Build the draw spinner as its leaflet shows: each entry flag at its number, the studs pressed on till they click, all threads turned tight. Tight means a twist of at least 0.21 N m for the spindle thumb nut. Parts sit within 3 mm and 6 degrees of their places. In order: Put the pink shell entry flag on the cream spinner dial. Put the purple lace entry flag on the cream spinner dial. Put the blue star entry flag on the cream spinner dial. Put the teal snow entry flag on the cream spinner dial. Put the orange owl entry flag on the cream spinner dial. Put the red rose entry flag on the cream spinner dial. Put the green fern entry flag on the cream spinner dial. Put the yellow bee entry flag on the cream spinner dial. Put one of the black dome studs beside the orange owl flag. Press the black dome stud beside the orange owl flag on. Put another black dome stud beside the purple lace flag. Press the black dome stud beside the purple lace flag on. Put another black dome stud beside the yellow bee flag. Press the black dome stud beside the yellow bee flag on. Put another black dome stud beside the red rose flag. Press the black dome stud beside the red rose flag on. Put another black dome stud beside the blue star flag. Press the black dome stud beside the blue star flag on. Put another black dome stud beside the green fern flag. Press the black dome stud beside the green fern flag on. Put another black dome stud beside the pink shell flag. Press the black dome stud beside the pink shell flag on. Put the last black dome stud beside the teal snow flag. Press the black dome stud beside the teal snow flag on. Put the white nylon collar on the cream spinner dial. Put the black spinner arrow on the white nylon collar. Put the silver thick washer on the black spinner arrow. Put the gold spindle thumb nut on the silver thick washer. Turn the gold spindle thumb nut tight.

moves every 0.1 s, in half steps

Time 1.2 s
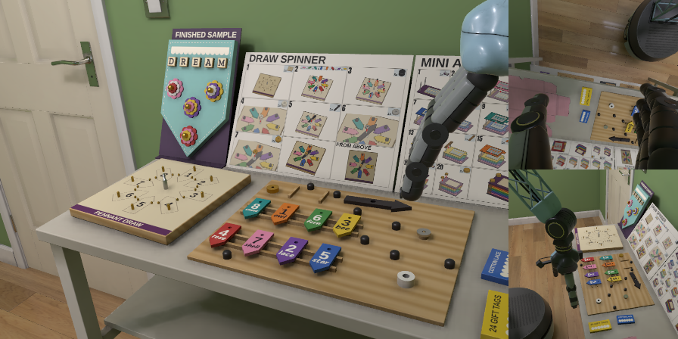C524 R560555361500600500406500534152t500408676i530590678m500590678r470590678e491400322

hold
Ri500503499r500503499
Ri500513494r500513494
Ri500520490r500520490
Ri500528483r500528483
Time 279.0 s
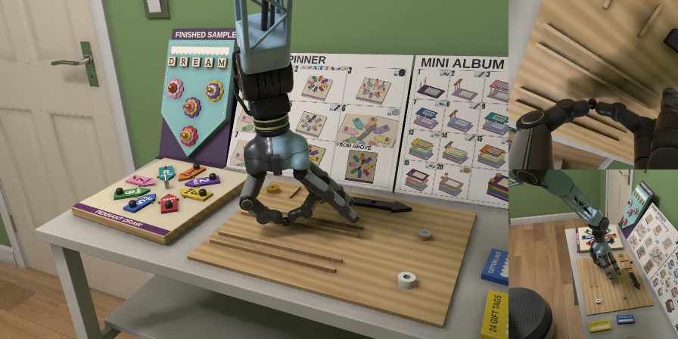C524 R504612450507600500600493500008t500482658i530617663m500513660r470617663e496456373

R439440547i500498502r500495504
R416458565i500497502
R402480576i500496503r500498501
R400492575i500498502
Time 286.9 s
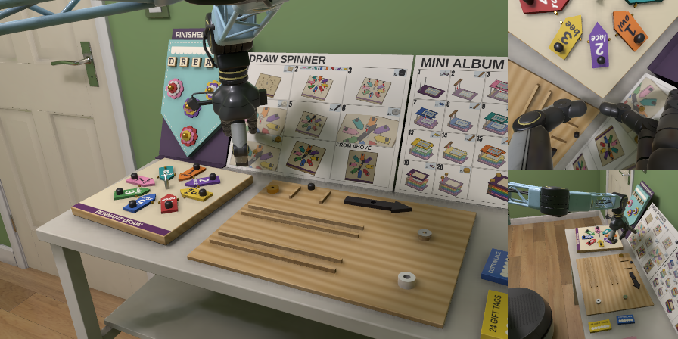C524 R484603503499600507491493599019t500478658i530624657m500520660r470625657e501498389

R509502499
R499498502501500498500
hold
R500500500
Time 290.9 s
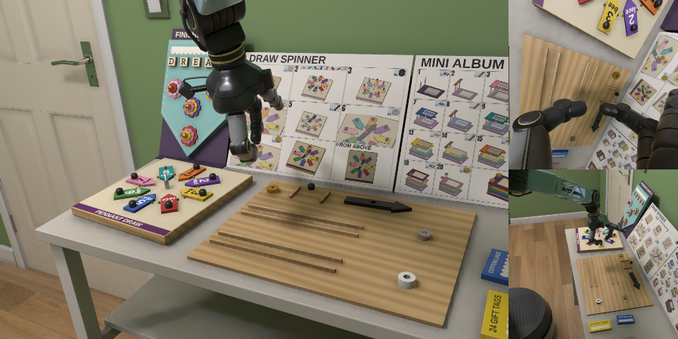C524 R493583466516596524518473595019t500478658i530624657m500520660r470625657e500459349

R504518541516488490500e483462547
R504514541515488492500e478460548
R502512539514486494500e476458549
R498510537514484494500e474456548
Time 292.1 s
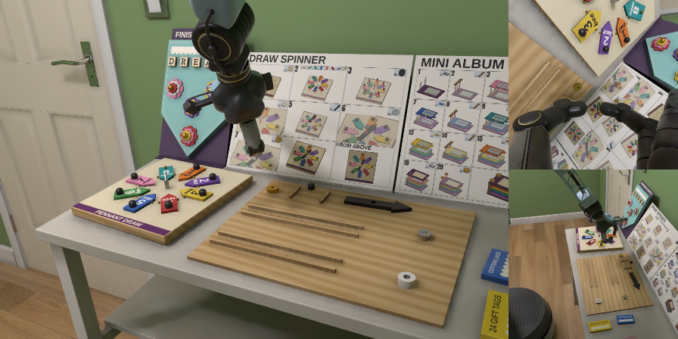C524 R489585486503585553471450582019t500478658i530624657m500520660r470625657e480433381

R491494503499464496500
R492496498497464495500e474482529
R494500492494466494500e476484528
R495502488492466493500e476486528
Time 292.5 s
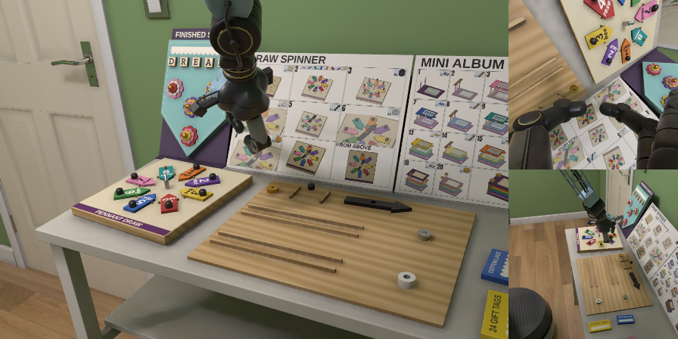C524 R487585485493587550448455572019t500478658i530624657m500520660r470625657e475429387

R499502483490468493500e477486526
R503502478488468492500e477486526
R505504472485470493500e477488524
R505504470485472493500e477490524
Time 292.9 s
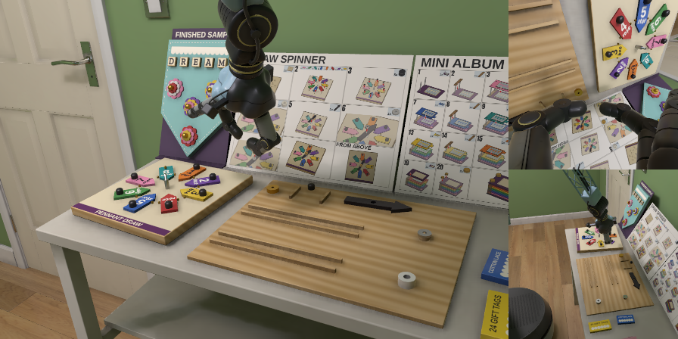C524 R487585480488590541431463562019t500478658i530624657m500520660r470625657e471426392

R510502468483474493500e478488522
R513500466483476493500e481488521
R515500465483478493500e481490521
R515498465483478493500e481492521
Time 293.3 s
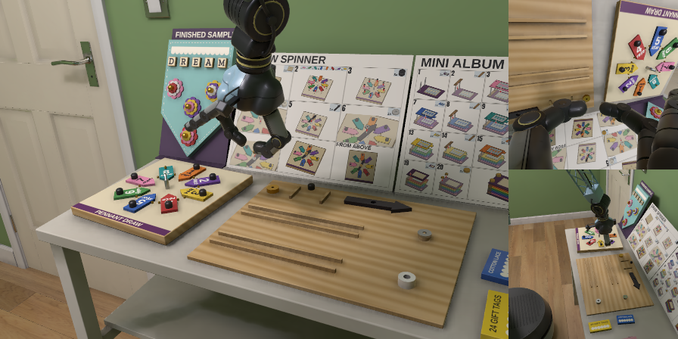C524 R490586472487595527418475551019t500478658i530624657m500520660r470625657e467424395

R517498466483480493500e482492517
R517496466483484493500e482494517
R519494468483486494500e482494515
R520494471485486495500e485494514
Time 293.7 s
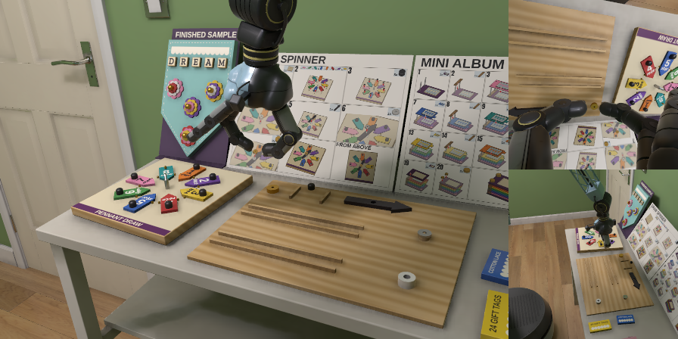C524 R495585464489598514411484542019t500478658i530624657m500520660r470625657e463423398

R519494475487488494500e487494513
R516494476487490494500e488494511
R513494479489492494500e491496510
R511496485491494495500
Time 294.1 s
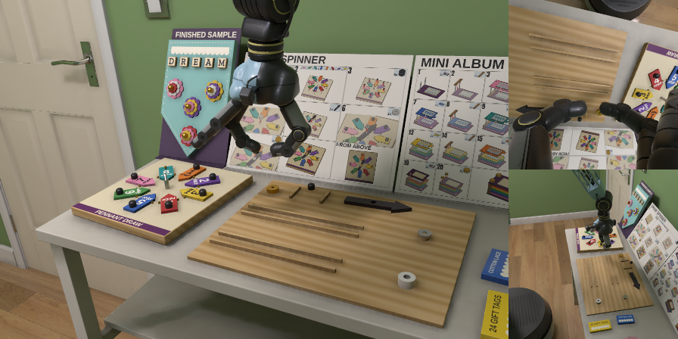C524 R498584459492600506407491536019t500478658i530624657m500520660r470625657e461422400

R510496489492496498500
R507496492494496498500
R504498495
hold
hold
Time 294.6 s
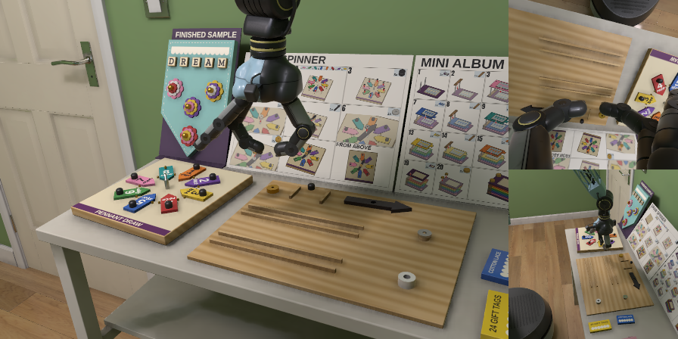C524 R499583457493600502406493534019t500478658i530624657m500520660r470625657e460421401

R501502503
R505506510500502500500
R514512523500504500500
R525524546500508500500
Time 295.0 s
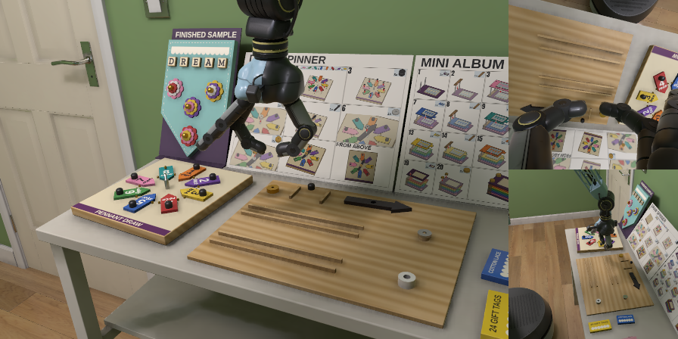C524 R501584460493600502407493536019t500478658i530624657m500520660r470625657e461423403

R537534567500512500500
R547546582500514500500
R553552595500516500500
R555560597503516499500
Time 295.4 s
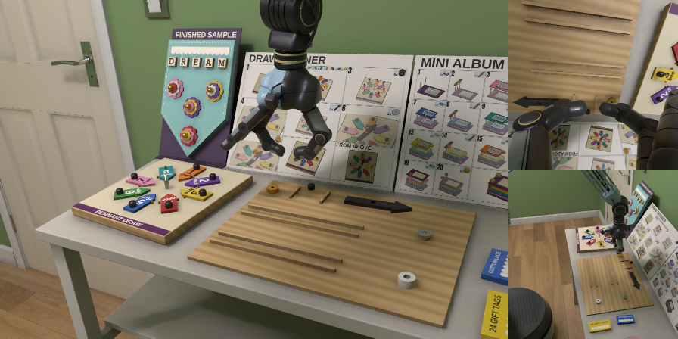C524 R510594477493600502411493545019t500478658i530624657m500520660r470625657e466439414

R552568594503514499500
R543570575501512498500
R531570554501510498500
R517556531
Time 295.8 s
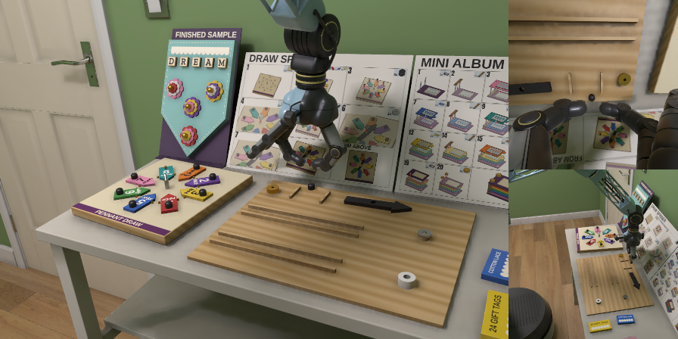C524 R519608493493600502416493553019t500478658i530624657m500520660r470625657e471460425

R506538513
R501516503
R500504500
hold
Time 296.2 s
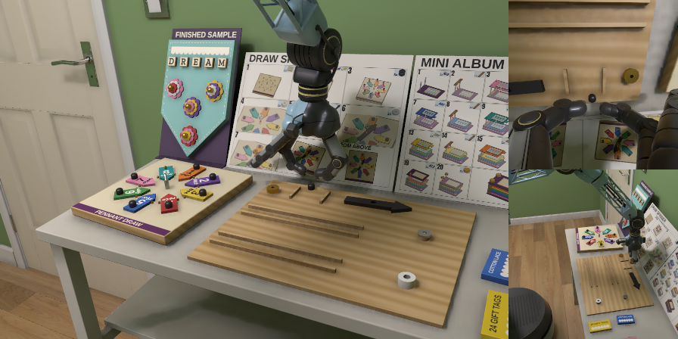C524 R520614495494600503416493554019t500478658i530624657m500520660r470625657e471465427

hold
hold
R500508500
R499520502
R499524502
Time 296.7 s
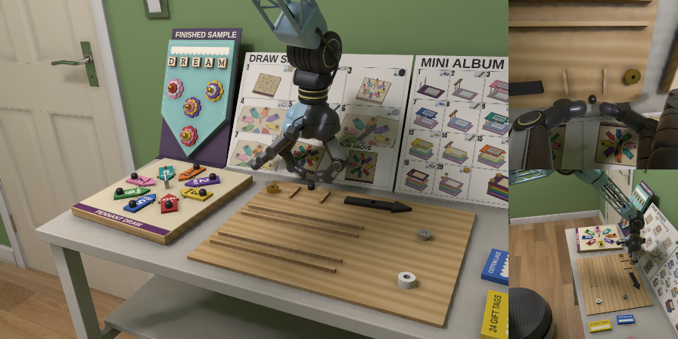C524 R520615495494600503416493554019t500478658i530624657m500520660r470625657e472466427

R499522502t500501500m500498500
R500514500
R500508500t500502499i500497502m500497499r500495504
R501504498t500503500i500500499m500498500r500500499
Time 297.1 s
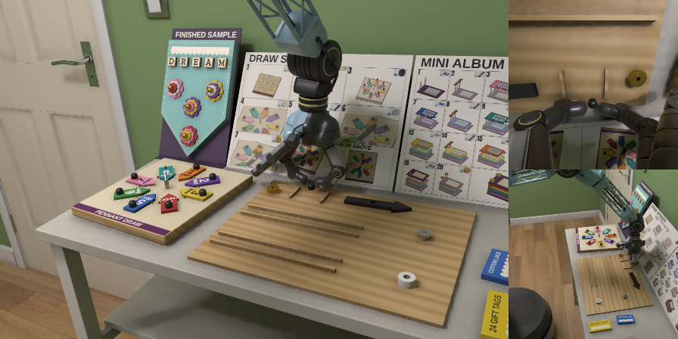C524 R520619495494600503416493554017t500478658i530623658m500518660r470624658e472469428

R499504497t500504500i500501499m500495500r500501499
R498502499t500504500
Rt500504500m500495500
Rt500504500m500495500
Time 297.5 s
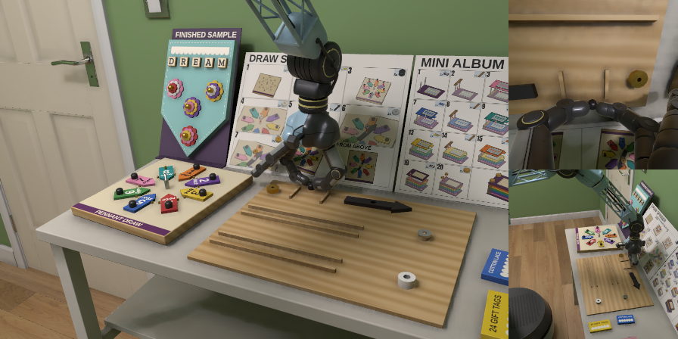C524 R520620495494600504416493554009t500482658i530625657m500514660r470625657e472469428

Rt500500499m500498499r500499501
R500498500i500495504m500497498r500495505
R498488499i500493506r500493506
R496472501t500503499i500493506m500496498r500493506
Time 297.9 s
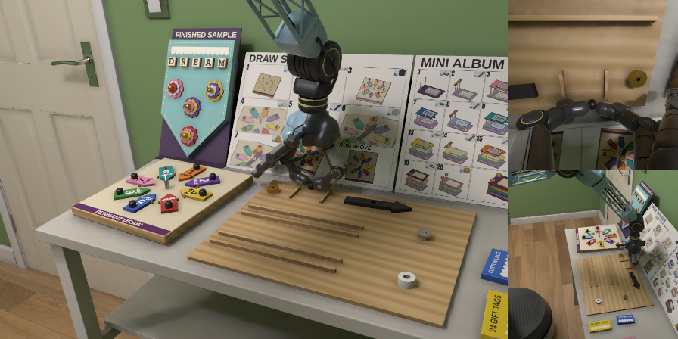C524 R520619495494600503416493554009t500481658i530621660m500513660r470621660e472468428

R484450505i500492506r500495504
R467436512i500495504r500495503
R436440523
R409452534500500500500i500497502r500496503
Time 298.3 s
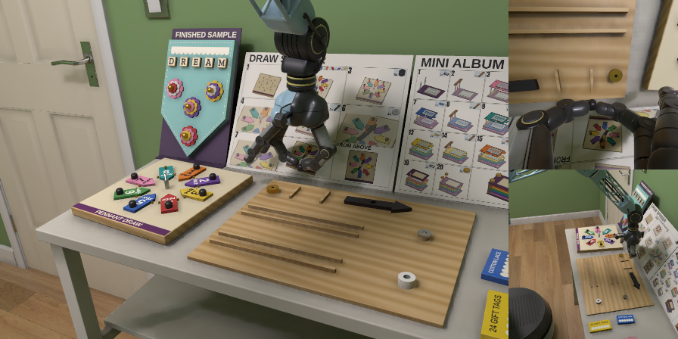C524 R515608497494600504416493554008t500482658i530614666m500513660r470614665e467457428

R390472540i500498501r500497502e437452532
R386488541e435466538
R385498543i500499501e440476537
R388500542e440480537
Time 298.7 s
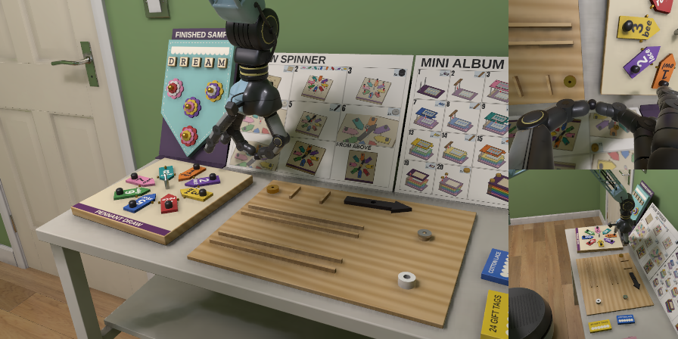C524 R488603506495600504416493554008t500482658i530612667m500513660r470611667e453449435

R386500541
R383500542
R385500543i500501499
R386500541
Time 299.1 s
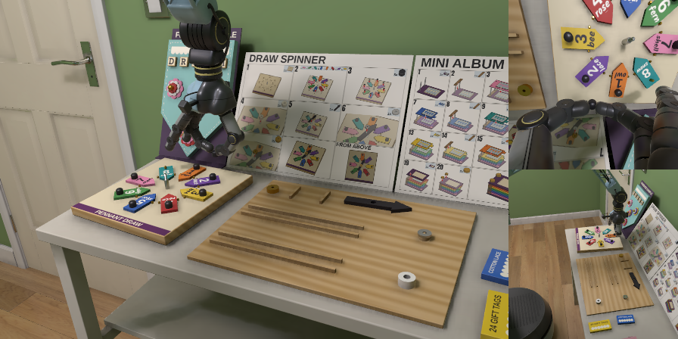C524 R464603515494600504416493554008t500482658i530611668m500513660r470611667e440446443

R386502541
R388506540i500499500
R405516535
R424526528
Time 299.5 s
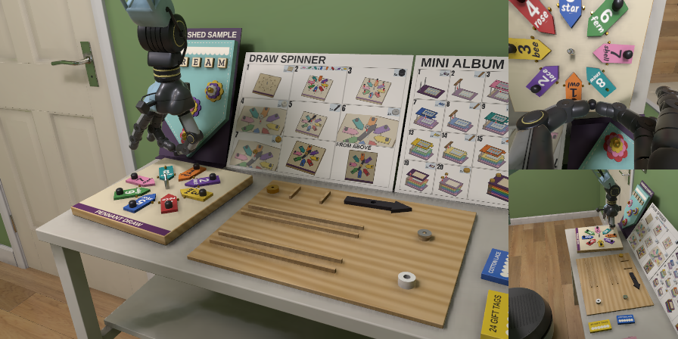C524 R440605523495600504416494554008t500482658i530611667m500513660r470611667e426446449

R452528518
R479526508
R496516501
hold
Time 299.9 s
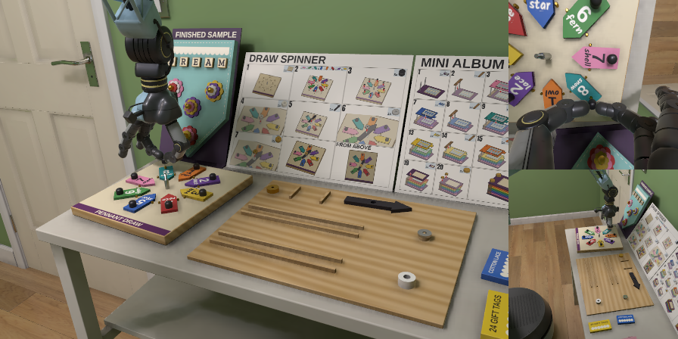C524 R434610526494600503416494554008t500482658i530610667m500513660r470611667e423450453

hold
R500498500
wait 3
R501502498
R499506496
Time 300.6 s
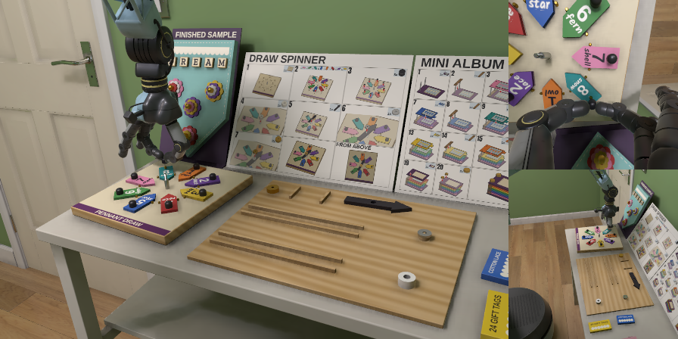C524 R434610526494600504416493554008t500482658i530610667m500513660r470611667e423450453

R499508496
R501508498
R500510500
R500510500
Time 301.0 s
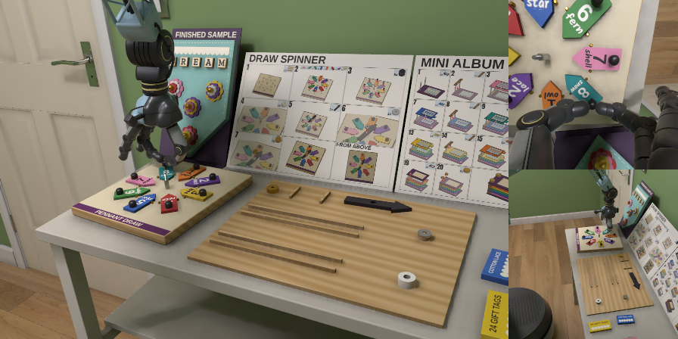C524 R434612525494600504416493554008t500482658i530610667m500513660r470611667e423451453

R500508500
R500506500
hold
hold
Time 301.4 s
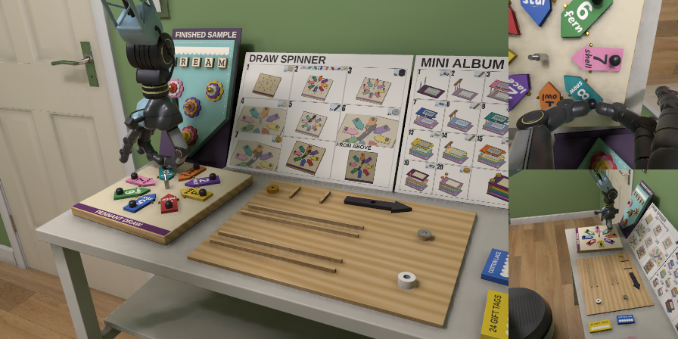C524 R434614525494600504416493554008t500482658i530610667m500513660r470611667e423452454

hold
Rt500502499m500497499
R500496500t500501500m500499500
R500488500t500499500m500501500e494492498
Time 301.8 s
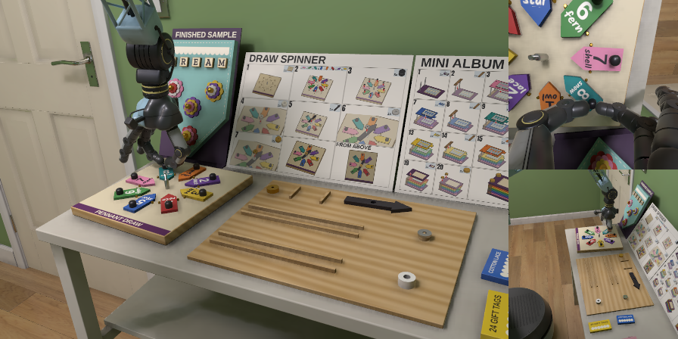C524 R434613525494600504416493554008t500482658i530610667m500513660r470611667e423452454

R497482501e490488497
R482486511t500498500m500502500e484494503
R467494523t500496500i500506496m500505500r500506496e475502511
R459500529i500510493m500506500r500510493e472508514
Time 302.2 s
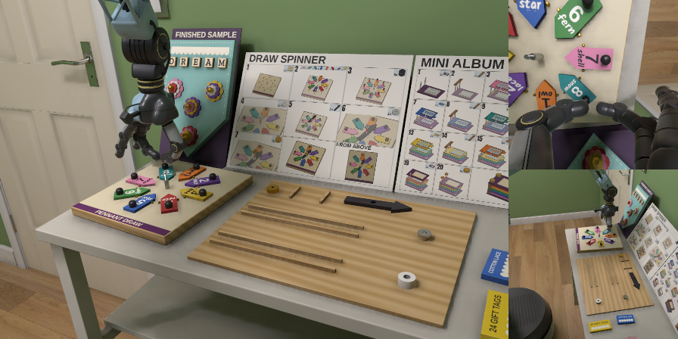C524 R430611528494600504416493554012t500480658i530612667m500516660r470612667e420450454

R464506526i500510492r500511492e475512513
R479512514i500508494r500508494e486514510
R494518504i500505496e498514508
R500522500r500502498e502516507
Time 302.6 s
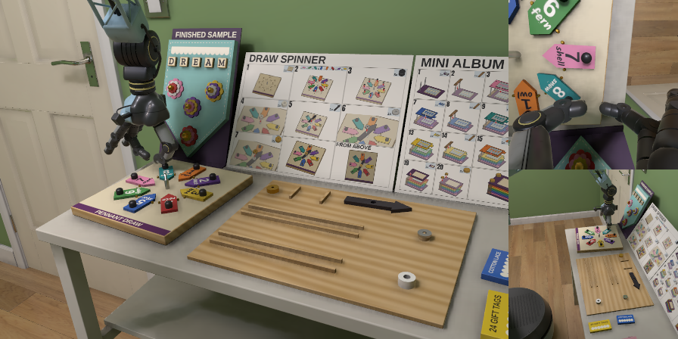C524 R425613531495600504416494554019t500478658i530624658m500520660r470624658e417453457

R501528498e504520508
R498536499501500503500i500503497r500502498e508524509
R496542499r500503497
R498546499t500498503
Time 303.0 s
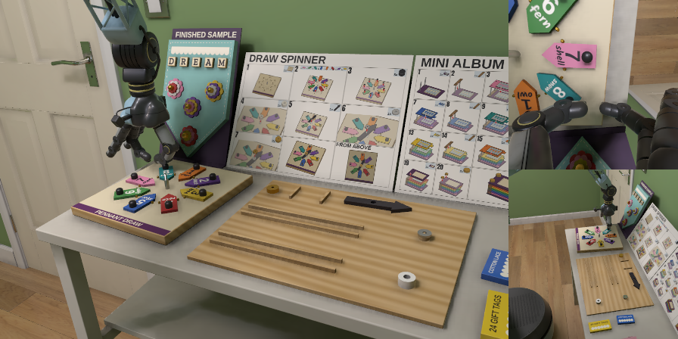C524 R425614531497600503416496554018t500479655i530622660m500520660r470622659e414454458

R498548499
Rt500497505
hold
Rt500496506
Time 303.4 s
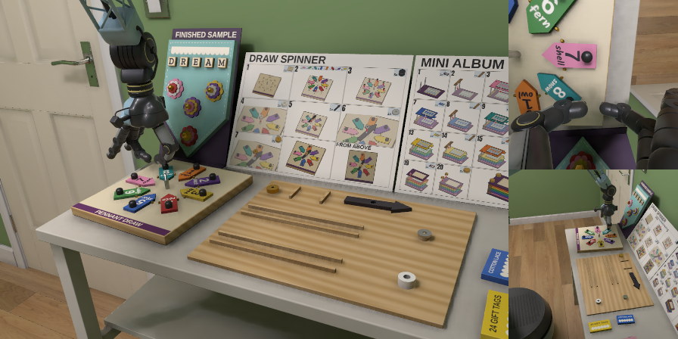C524 R426614531499600502416498555018t500479655i530622660m500520660r470622659e411455459

hold
R499546497t500496507
R499548497
R499552497t500496507
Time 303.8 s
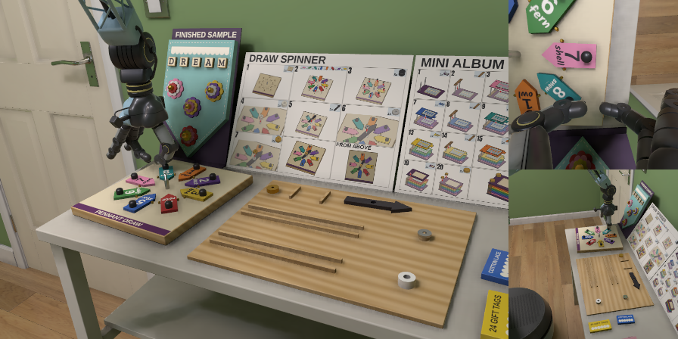C524 R425614531500600502416499555019t500478656i530622659m500520660r470622659e411455459

hold
Rt500496507
hold
hold
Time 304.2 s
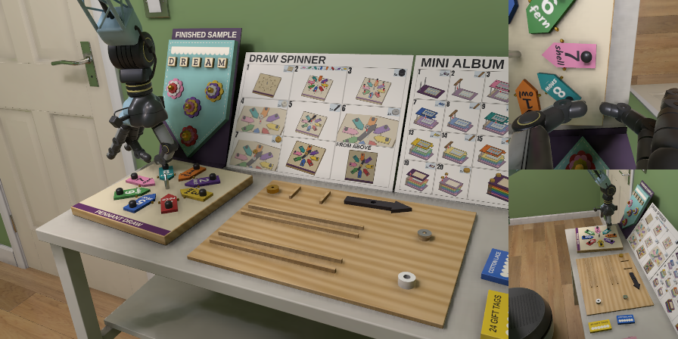C524 R425614531500600502416499555018t500478657i530622659m500520660r470622659e410455459

R499538497t500495507
R499522497
R499504496
R502488494t500496505
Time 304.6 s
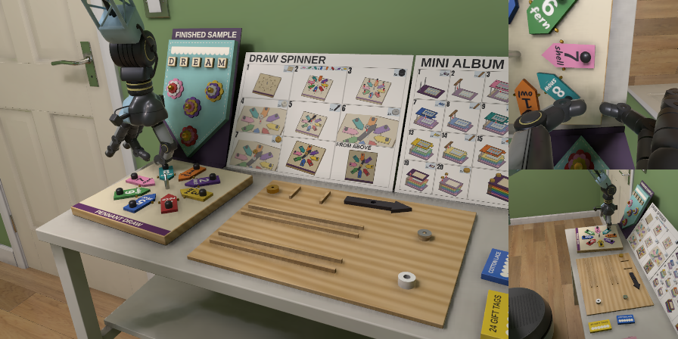C524 R425613531497600502416497554020t500477661i530622659m500520660r470622659e412454458

R507476492t500492503m500504500r500504496
R515468486t500490500m500507500
R531466468t500495496
R551468447t500499495
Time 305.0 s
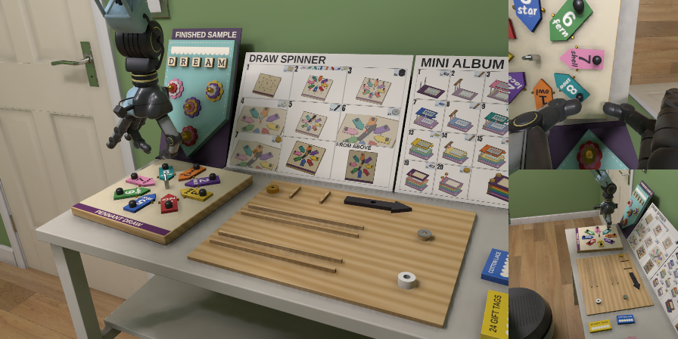C524 R430606526495600504416493554034t500469661i530622659m500526661r470622659e418447453

R573476425r500503498
R587488412t500501498r500504496
R591498407r500502498
R591500407
